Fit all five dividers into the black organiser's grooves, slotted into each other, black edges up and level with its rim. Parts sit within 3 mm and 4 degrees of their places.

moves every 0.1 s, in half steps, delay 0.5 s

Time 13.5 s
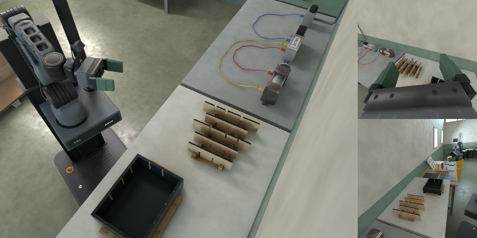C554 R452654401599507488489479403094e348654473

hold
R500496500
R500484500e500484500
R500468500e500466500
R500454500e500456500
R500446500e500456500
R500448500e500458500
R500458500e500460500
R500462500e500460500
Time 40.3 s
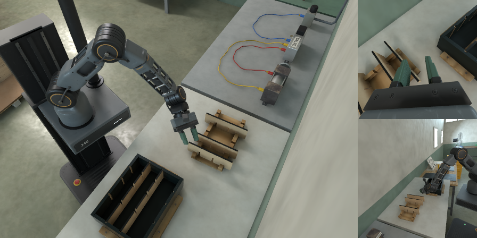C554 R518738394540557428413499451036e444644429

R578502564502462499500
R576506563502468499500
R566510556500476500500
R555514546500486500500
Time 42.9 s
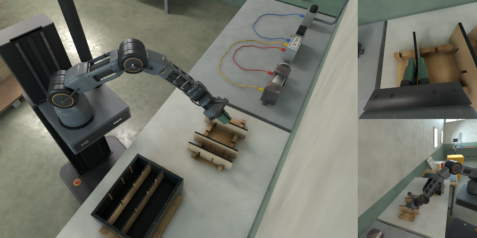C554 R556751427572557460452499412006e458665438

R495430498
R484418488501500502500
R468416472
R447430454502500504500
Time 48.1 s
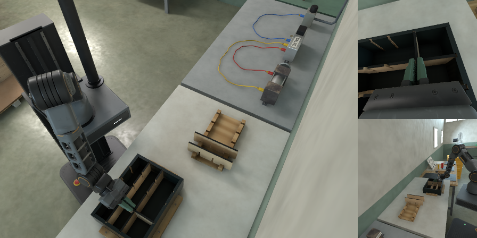C554 R457751328570557458449498414005e410643377

hold
hold
hold
hold
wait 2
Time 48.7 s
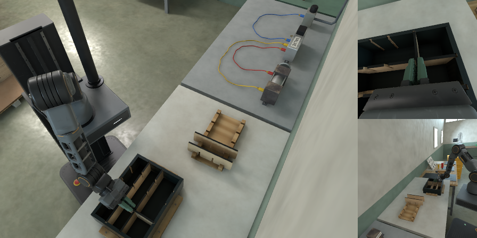C554 R457751328570557458449498414015e410643377

R500484500
R501468502
R509454509
R522450521501500502503
R540458541503500507500
R555470561508500514506
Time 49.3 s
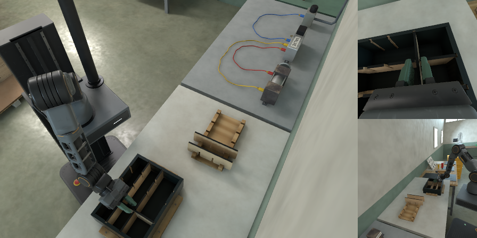C554 R457750328570557458449498414020e410643378

R560486576513500520500
R558498586516500526503
R553504590517498529500
R549504587517498528504
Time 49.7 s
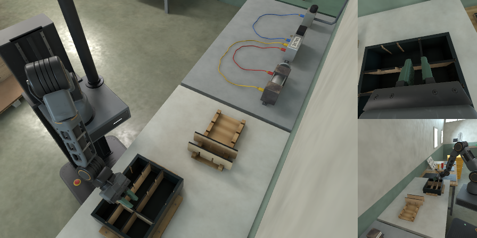C554 R462740332569559458449498414020e409635387

R537504564511500519500
R526502539507500510500
R518502527505498507500
R518502525504498505500
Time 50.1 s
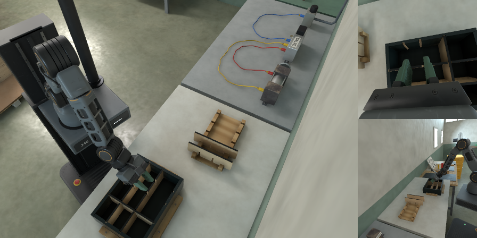C554 R474739350557575466450498414029e414630401

R518502525504500505500
R518504527504500505500
R529502531502498505503
R556500543501498502500
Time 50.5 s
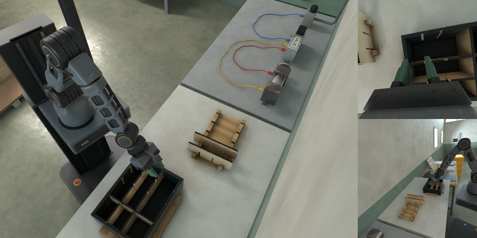C554 R481739361548583471450499413033e417629406

R569500546
R550502530498500496500
R530498513495500493500e514506507
R518498507497500493500
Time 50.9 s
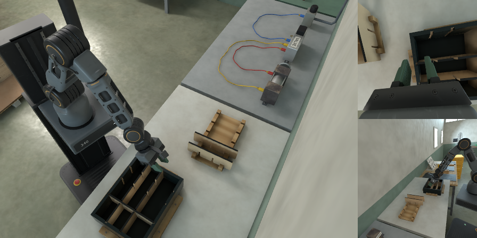C554 R486740367545585473451499413033e420630408

R526502508496500491500
R531512510496500491500
R531502510496498491500
R526498508498498490500
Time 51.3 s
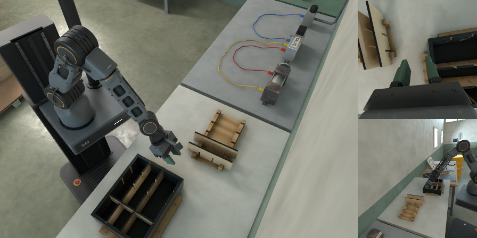C554 R496739373546584472451498413036e423632411

R520498506499500492500
R523498507498500495500
R548498514493500488500
R582496523487500475500
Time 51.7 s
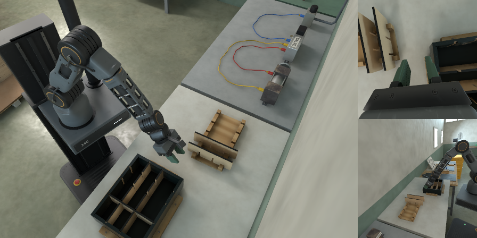C554 R502739375550581470451498413036e427633411

R599498531485498472500
R598500533486498473500
R582504532488500479500
R564510531494500485500
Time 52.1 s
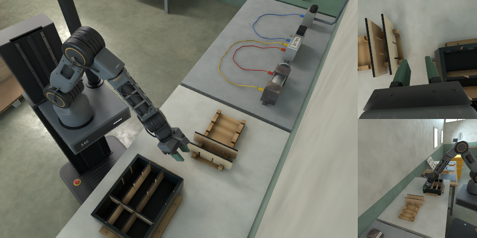C554 R508739377556577468451499413036e430635412

R541516523497500493500
R522518514
R510514507
R503506503
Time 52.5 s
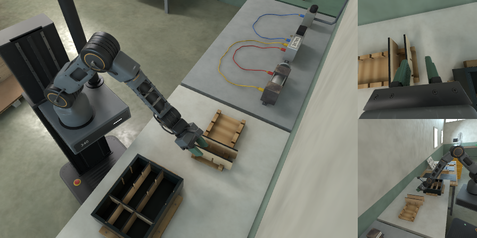C554 R528739383569562461452499412036e441643415

hold
hold
R499510498499500498484
R497522499
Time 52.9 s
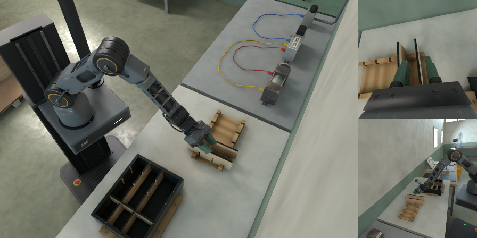C554 R535743387571559461452499413036e446648417

R497532499
R500532500
R500526500
R500518500500498500477
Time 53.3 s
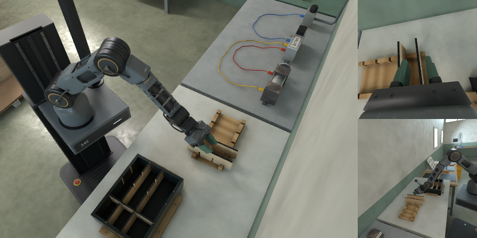C554 R535744387571558460452499412036e447648417

R500510500
hold
hold
R500488500
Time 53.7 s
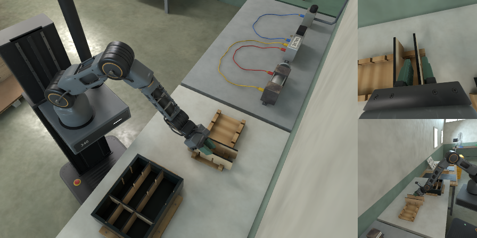C554 R534750387571558460452499412020e450652416

R500470500
R500446500
R495430498501500502500
R479418492502500504500
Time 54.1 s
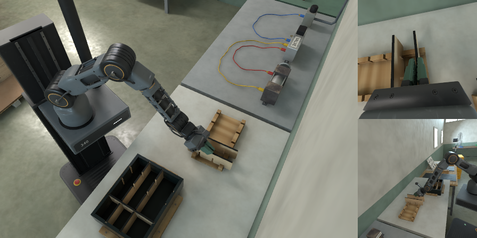C554 R534751387571558461452499412005e450653416

R459414485503502507500
R435426476507502512500
R416444467509500516500
R407464462509500516500
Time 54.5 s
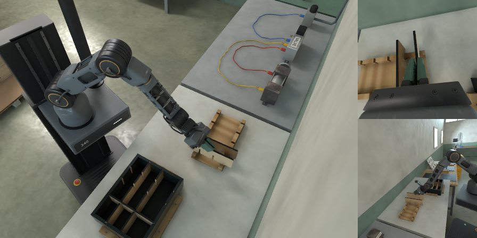C554 R534739387571559461452499412005e445646417

R407478462507502516500
R426488471506502515500
R452496480
R467500484502500505500
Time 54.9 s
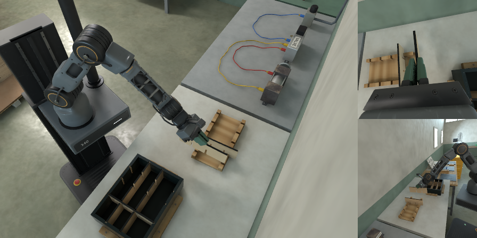C554 R521725382566566464452500412005e429633417

R468500486502500505500
R468498488502502505500
R468498486502502505500
R460498478502500505500
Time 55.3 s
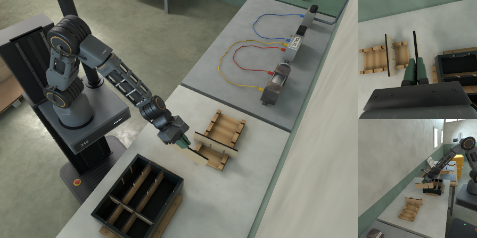C554 R505722376560573466451499413005e418627416

R435498461
R426498456501502502500
R449502468501502497500
R475506478498500495500e491500495
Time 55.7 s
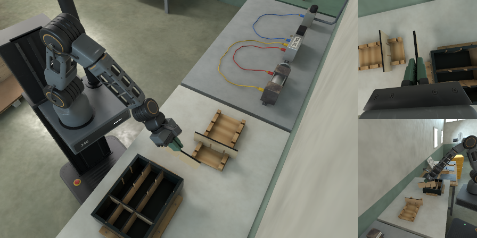C554 R499721373557575467451499413005e414626416

R486508482496500495500e506492489
R484506474493502494500
R480514469493502494500
R482506473493502494500
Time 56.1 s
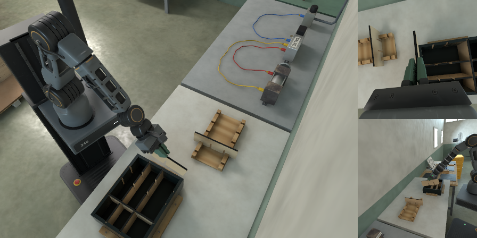C554 R486721366557576468450500413005e406625416

R485502480495500493500
R486500482498500495500
R483502481498500495500
R469510464493502488500
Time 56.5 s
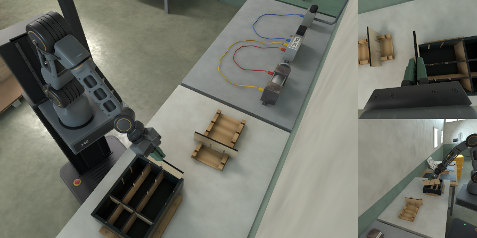C554 R483722362559573466450500413005e407624414

R453520442487502480500
R446526441489502481500
R451528454493500488500
R466528471
